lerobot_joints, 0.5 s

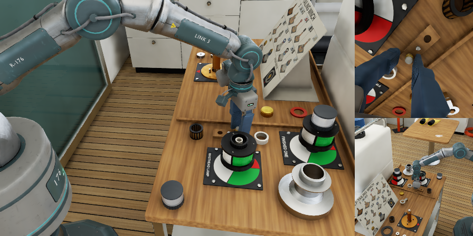R joints 0 59 62 0 59 -8, 741 -1 37, -1 0 -100, -14 99 0, 30. Torso joints 182. Camera 473 -624 634, 10 76 -64, 98 -19 -7
{"j1.pos": 0.0, "j2.pos": 58.5, "j3.pos": 62.3, "j4.pos": -0.1, "j5.pos": 59.4, "j6.pos": -7.8, "grip.pos": 34, "t1.pos": 182.2}

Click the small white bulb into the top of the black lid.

{"j1.pos": 0.2, "j2.pos": 59.2, "j3.pos": 62.6, "j4.pos": -0.1, "j5.pos": 58.2, "j6.pos": -7.9, "grip.pos": 34, "t1.pos": 182.2}
